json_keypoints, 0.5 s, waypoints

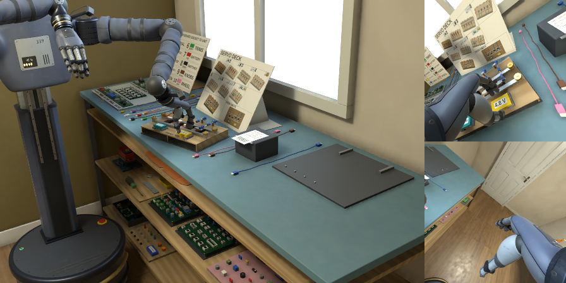R 435 73 1168, 0 0 -100, 100 0 0, 96, tips 15 -12 123, 21 106 124, 4 106 125, -13 107 122, -28 104 102. L 434 436 876, 0 2 -100, 34 -94 -2, 42, tips 15 -18 124, 24 -75 126, 6 -75 125, -10 -40 66, -21 -39 59. Base. Camera 1962 -318 1544, -80 46 -40, 52 86 -5
{"right": {"points": [435.0, 73.3, 1287.8, 377.0, 73.3, 1167.9, 493.0, 73.2, 1167.8], "thumb": [14.9, -12.1, 123.1], "index": [21.1, 105.7, 124.2], "middle": [3.9, 106.3, 125.3], "ring": [-12.6, 106.7, 121.6], "little": [-28.2, 104.4, 102.2]}, "left": {"points": [434.2, 433.1, 995.9, 445.1, 406.7, 875.3, 423.9, 464.6, 876.5], "thumb": [14.7, -18.3, 124.4], "index": [24.2, -75.4, 125.7], "middle": [6.3, -74.6, 124.9], "ring": [-10.0, -40.3, 65.9], "little": [-21.2, -38.8, 59.4]}, "base": [0.0, 0.0, 0.000]}

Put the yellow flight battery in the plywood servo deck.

{"right": {"points": [434.8, 73.1, 1287.9, 376.8, 73.1, 1167.9, 492.8, 73.1, 1167.9], "thumb": [14.9, -12.0, 123.1]}, "left": {"points": [471.9, 398.7, 1078.8, 482.7, 369.7, 958.8, 461.5, 427.8, 958.8], "thumb": [14.8, -18.2, 124.4], "index": [24.1, -75.9, 125.7], "middle": [6.2, -75.1, 124.8], "ring": [-10.3, -40.4, 65.4], "little": [-20.9, -38.8, 59.3]}}
